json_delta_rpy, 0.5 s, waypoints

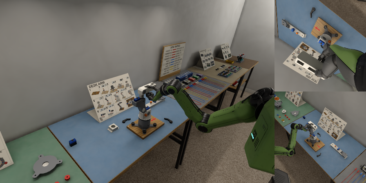R 634 -368 333, 91 -42 -1, -1 -2 -100, 29, tips 16 24 124, 23 68 126, 7 68 125, -11 43 56. Base. Camera 389 576 826, 28 -84 -46, -93 -35 6

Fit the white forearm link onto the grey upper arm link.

{"arm": {"position": {"x": 1.4, "y": 0.6, "z": -3.7}, "rotation": {"roll": -1.1, "pitch": 0.4, "yaw": 1.0}, "grip": 0.16, "thumb": {"thumb_x": 4.1, "thumb_y": 34.3, "thumb_z": -12.2}, "index": {"index_x": -2.4, "index_y": -19.9, "index_z": -6.8}, "middle": {"middle_x": -0.8, "middle_y": -15.6, "middle_z": -6.0}, "ring": {"ring_x": 0.0, "ring_y": 0.1, "ring_z": 0.0}}}
